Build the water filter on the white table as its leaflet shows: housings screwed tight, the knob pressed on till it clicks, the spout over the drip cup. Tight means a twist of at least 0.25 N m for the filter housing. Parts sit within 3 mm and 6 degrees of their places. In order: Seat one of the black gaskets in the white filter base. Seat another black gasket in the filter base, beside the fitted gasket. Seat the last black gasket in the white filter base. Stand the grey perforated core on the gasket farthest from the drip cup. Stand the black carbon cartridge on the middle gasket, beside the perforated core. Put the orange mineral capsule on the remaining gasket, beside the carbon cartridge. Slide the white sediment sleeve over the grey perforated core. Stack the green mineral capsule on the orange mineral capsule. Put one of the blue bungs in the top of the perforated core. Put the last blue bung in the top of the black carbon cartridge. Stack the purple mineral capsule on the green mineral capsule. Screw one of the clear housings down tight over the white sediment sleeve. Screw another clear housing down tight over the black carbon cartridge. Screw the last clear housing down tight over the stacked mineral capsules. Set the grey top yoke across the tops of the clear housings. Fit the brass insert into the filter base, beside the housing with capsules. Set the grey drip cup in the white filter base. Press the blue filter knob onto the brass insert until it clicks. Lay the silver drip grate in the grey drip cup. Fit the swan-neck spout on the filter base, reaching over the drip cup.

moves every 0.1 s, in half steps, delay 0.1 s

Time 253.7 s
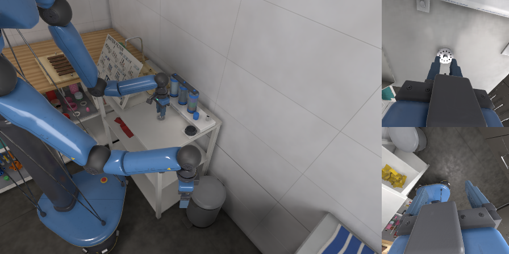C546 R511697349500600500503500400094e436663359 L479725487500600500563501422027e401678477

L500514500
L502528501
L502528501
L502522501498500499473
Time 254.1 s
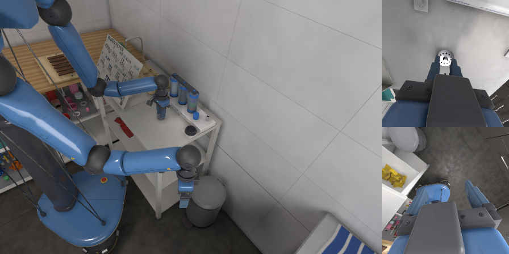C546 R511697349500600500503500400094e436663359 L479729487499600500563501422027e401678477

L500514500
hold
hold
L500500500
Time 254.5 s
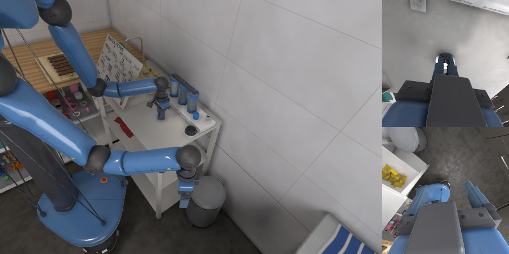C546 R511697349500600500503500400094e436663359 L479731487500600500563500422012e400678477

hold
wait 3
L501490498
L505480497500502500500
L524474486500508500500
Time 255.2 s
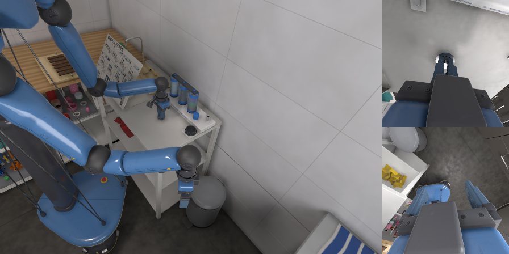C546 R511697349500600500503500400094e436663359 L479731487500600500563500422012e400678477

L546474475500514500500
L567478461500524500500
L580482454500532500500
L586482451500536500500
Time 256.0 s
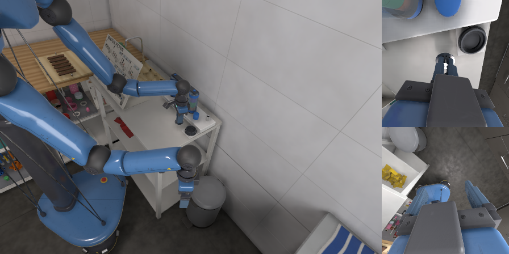C546 R511697349500600500503500400094e436663359 L508722470499600500528500404012e429666473

L560498466498514499500
L542504477498506499500
L523506488
L507504495
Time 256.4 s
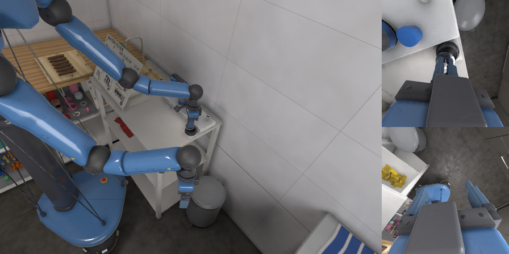C546 R511697349500600500503500400094e436663359 L522722463499600500515500401012e443655469

L501500498
hold
hold
hold
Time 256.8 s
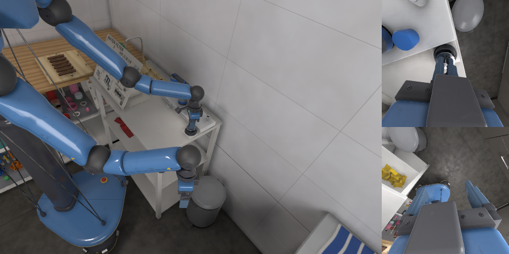C546 R511697349500600500503500400094e436663359 L523723462500600500515500401012e444654469

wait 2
L499502502
L500506500
L502508501
L502508501
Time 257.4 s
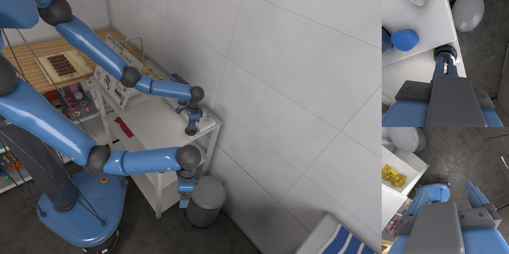C546 R511697349500600500503500400094e436663359 L523724462500600500516500401012e444653469

L500508500
L500508500
L500508500
L500506500
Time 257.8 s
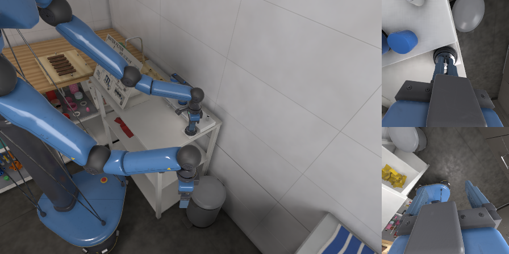C546 R511697349500600500503500400094e436663359 L523726462500600500516500401012e445653469

L500506500
L500506500500500500510
L500504500500500500506
hold
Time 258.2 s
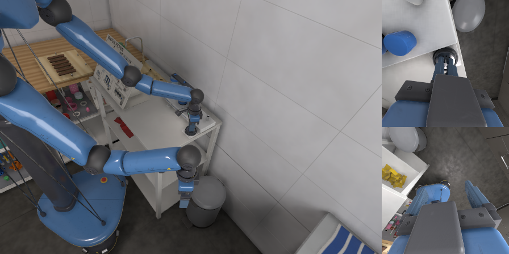C546 R511697349500600500503500400094e436663359 L523727462500600500516500401012e445652469

hold
hold
hold
hold
hold
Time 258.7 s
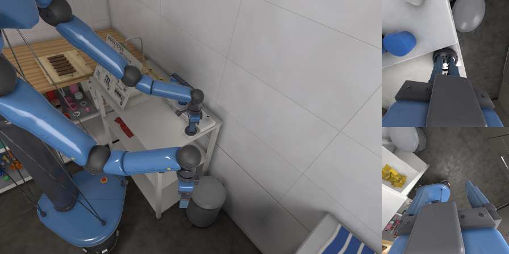C546 R511697349500600500503500400094e436663359 L523728462500600500516500401018e445652469

L498484499
L497464500500500500508
L497438503500498500500
L494416511500496500500
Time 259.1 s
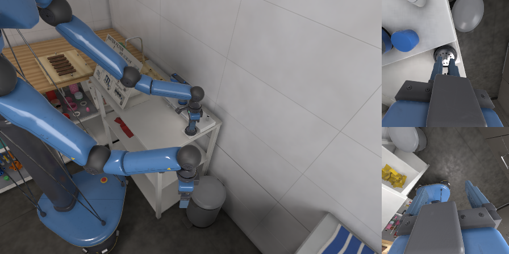C546 R511697349500600500503500400094e436663359 L523722462500600500516500401019e444653469

L486406524500496500500
L476410540501496498500
L467426561501494493500
L460442578500492484500
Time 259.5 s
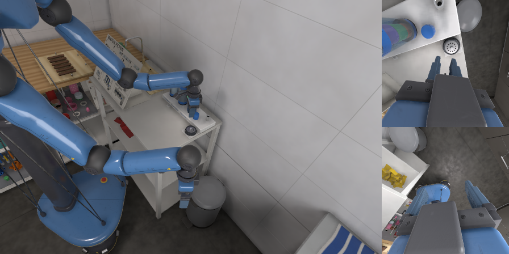C546 R511697349500600500503500400094e436663359 L519702469502600500519500402026e440657471

L453458591501492480500
L448472597503492480500
L448478600505490481500
L447480601505488484500
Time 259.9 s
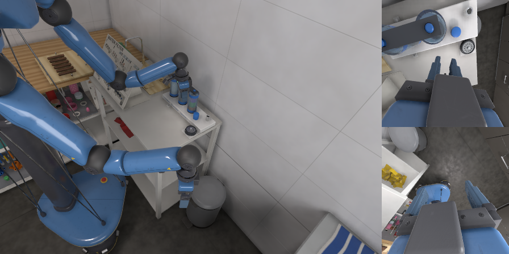C546 R511697350500600500503500400094e436663359 L509693489518598502525497403026e428667479

L446480603507488488500
L446480603508490491500
L445480604508488491500
L443480603509488492500
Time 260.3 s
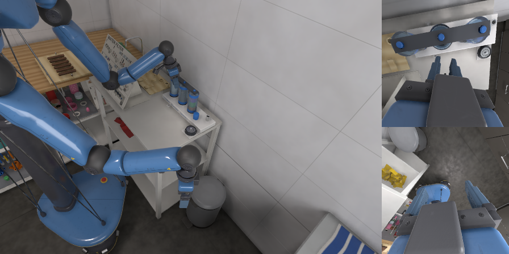C546 R511697349500600500503500400094e436663359 L497689511527596508533499406026e416672485

L443478603509488495500
L443478603509486495500
L443480603510486498500
L441480602507488501500
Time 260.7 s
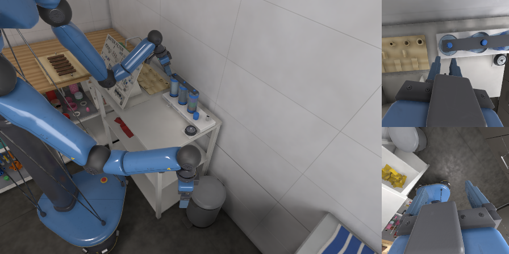C546 R511697349500600500503500400094e436663359 L484684534531594517542503409026e410674491

L441480602507488501500
L442478605510486500500
L442478605510486500500
L441478602507488503500
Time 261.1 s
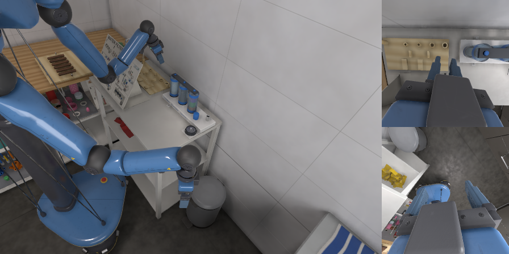C546 R511697349500600500503500400094e436663359 L471679557529592526551508414026e407673498

L440480600505488504500
L440480600503488505500
L440480600505490507500
L440478600503490505500
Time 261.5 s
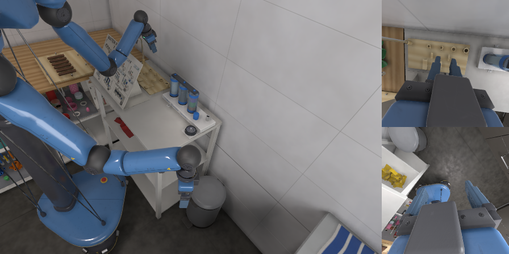C546 R511697349500600500503500400094e436663359 L458675580523592531558512419026e406669509

L441478599499490507500
L441478599497492510500
L440480598495494509500
L441482593492494509500
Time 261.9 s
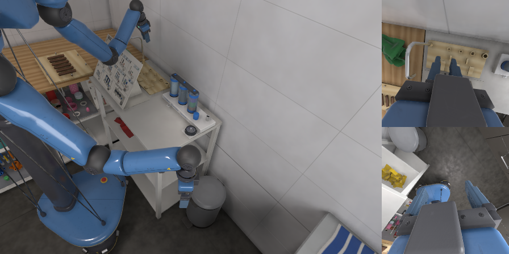C546 R511697349500600500503500400094e436663359 L444670603516594531562515423026e406661524

L445488584484496513500
L452494572476498514500
L461504556472500513500
L472512539469500513500
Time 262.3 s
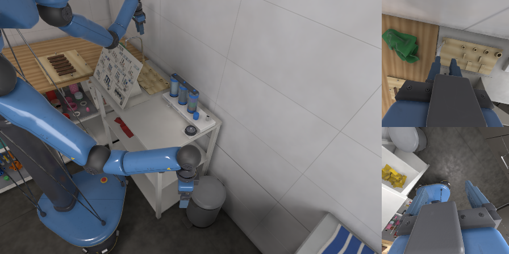C546 R511697349500600500503500400094e436663359 L432668620506598516562509422026e404647541

L484516520475500508500
L493514505486500504500
L498508499493500502500
L501500498499500502500
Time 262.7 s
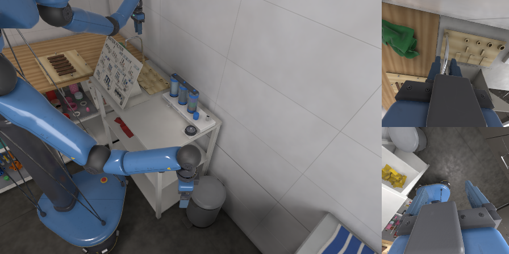C546 R511697350500600500503500400094e436663359 L429672624500600500562500422026e404633550

hold
hold
hold
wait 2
L500510500
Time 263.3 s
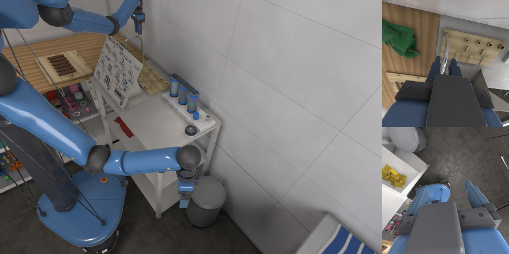C546 R511697349500600500503500400094e436663359 L429672624500600500562500422026e405632551

L501524498
L501538498
L500546500
L499536502
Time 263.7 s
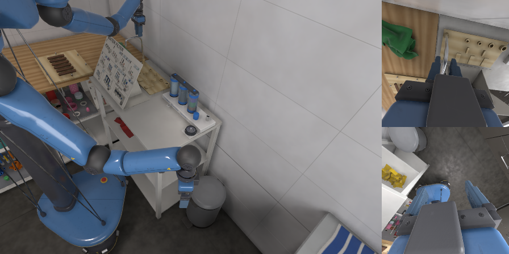C546 R511697349500600500503500400094e436663359 L429677624500600500562500422026e405634550

L500520500500500500475
L500508500
L500504500
hold
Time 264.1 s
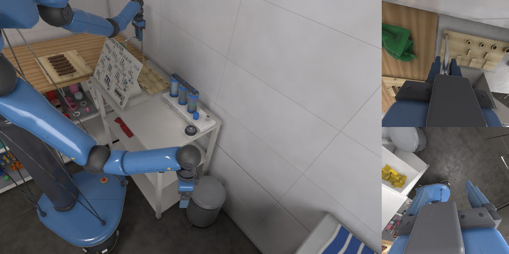C546 R511697350500600500503500400094e436663359 L429683624500600500562500422026e405635549

hold
hold
hold
L498484499
L498468499
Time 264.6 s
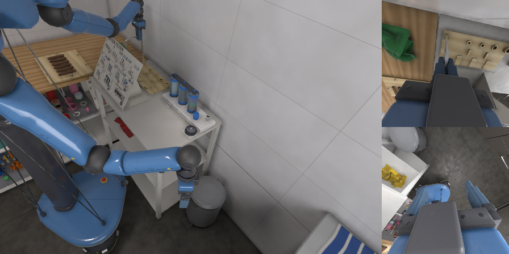C546 R511697349500600500503500400094e436663359 L429683624500600500562500422012e404634549

L500450500
L501442498501500498500
L509450489512500494500
L518466478525500492500
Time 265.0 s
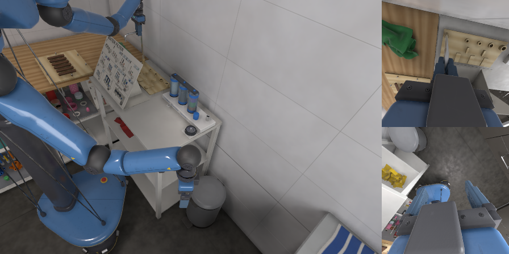C546 R511697350500600500503500400094e436663359 L429673624500600500562500422012e405633550

L523480465533500488500
L529488457537500483500
L535492444534500483500
L544494423525502484500
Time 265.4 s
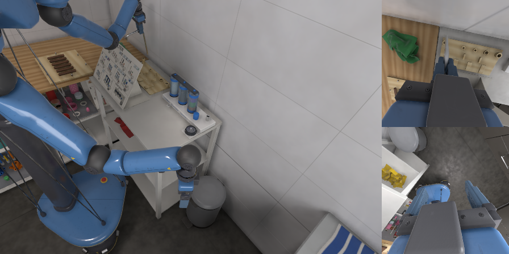C546 R511697350500600500503500400094e436663359 L435668617510597524563513423012e404650538

L551496408517502485500
L554496400511502486500
L556496399506502487500
L557498397503502487500
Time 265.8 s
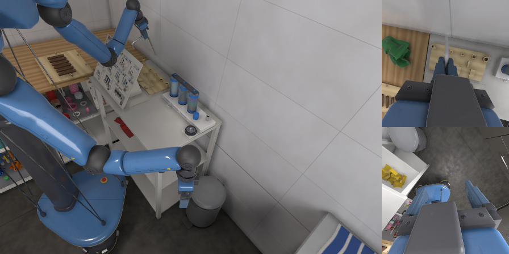C546 R511697349500600500503500400094e436663359 L445666598521590539564518425012e404664520

L557498394501502486500
L557498394500504484500
L555496396498504483500
L557496394495504483500
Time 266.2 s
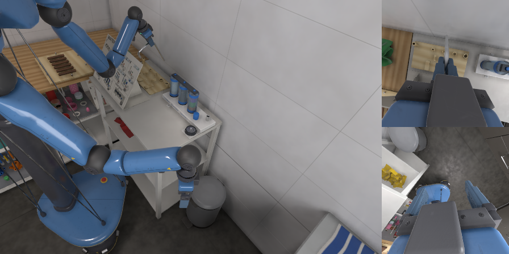C546 R511697349500600500503500400094e436663359 L458666574531586541564512424012e404671506

L561498395493504484500
L565498396490506487500
L570498400488506490500
L575498404486506489500
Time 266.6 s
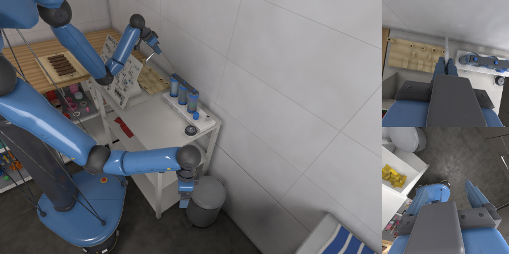C546 R511697349500600500503500400094e436663359 L471665551542583536563502422012e405674495

L579498407483506492500
L586498412483504496500
L589498415483504499500
L589500418486506499500
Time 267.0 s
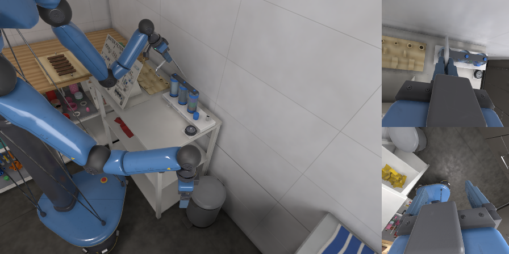C546 R511697349500600500503500400094e436663359 L489664530548584525560489421012e412673491

L589498420484504500500
L591498419485504503500
L589498420487504507500
L588498419487504510500
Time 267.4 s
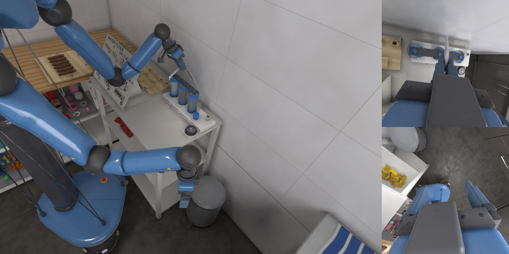C546 R511697349500600500503500400094e436663359 L508664512547587514558481421012e424668487

L588498419486502514500
L587498421488502518500
L580498426490502522500
L567502436492500529500
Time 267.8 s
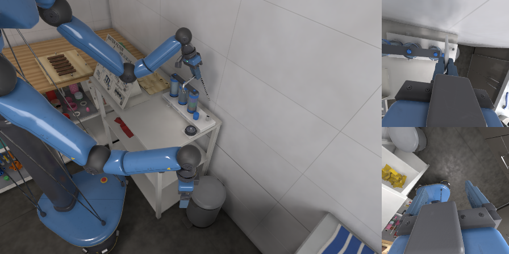C546 R511697349500600500503500400094e436663359 L528665494537593504559480421012e441656483

L554502446492500535500
L538502459495500532500
L528504468496500530500
L520506478497500526500
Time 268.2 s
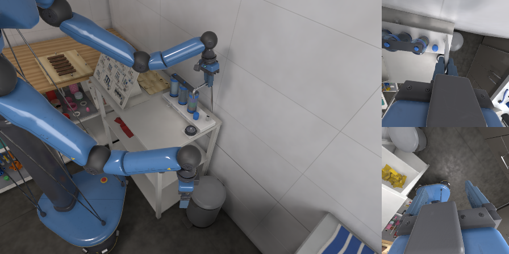C546 R511697349500600500503500400094e436663359 L540666482513599499562491422012e458636478

L511506486499500517500
L503506493500500510500
hold
hold
